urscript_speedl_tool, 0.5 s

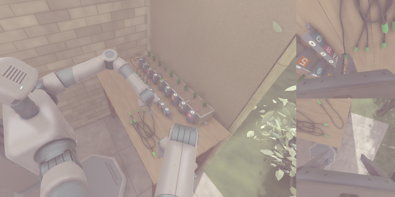R 88 625 198, 0 100 0, 59 0 -81, 128. L -1 828 718, 5 87 50, -96 19 -22, 12. Base. Camera 885, -1 73 69, 100 1 0

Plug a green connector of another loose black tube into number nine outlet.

speedl(in_tool([0.000, -0.001, 0.000, 0.00, 0.00, 0.00]), a=5) # right
rq_move(0) # right
speedl(in_tool([0.036, -0.080, -0.058, 0.43, 0.77, -1.27]), a=5) # left
rq_move(254) # left
set_base([0.000, 0.000, 0.000])
